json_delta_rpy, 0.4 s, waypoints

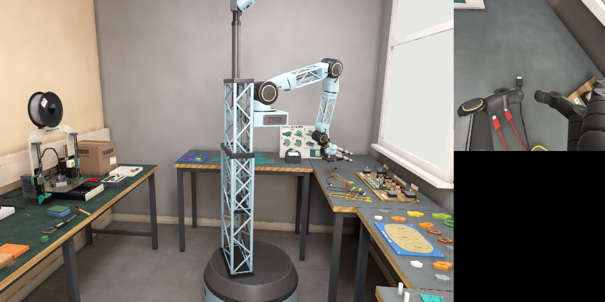R 709 254 77, 65 27 -71, 61 -75 27, 18, tips 0 -22 158, 30 123 158, 0 19 160, -30 124 157. Base. Camera -506 -1774 635, 19 96 -21, 98 -19 0

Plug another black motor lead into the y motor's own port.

{"arm": {"position": {"x": 9.2, "y": 13.8, "z": -40.1}, "rotation": {"roll": 9.5, "pitch": 1.3, "yaw": 3.8}, "thumb": {"thumb_x": 0.0, "thumb_y": 0.1, "thumb_z": 0.1}, "index": {"index_x": 0.0, "index_y": 2.2, "index_z": -1.6}, "middle": {"middle_x": 0.0, "middle_y": 0.2, "middle_z": 0.1}, "ring": {"ring_x": 0.0, "ring_y": 0.2, "ring_z": -0.2}}, "base": {"forward": 0.2, "left": 0.0, "turn_left": 0.0}}
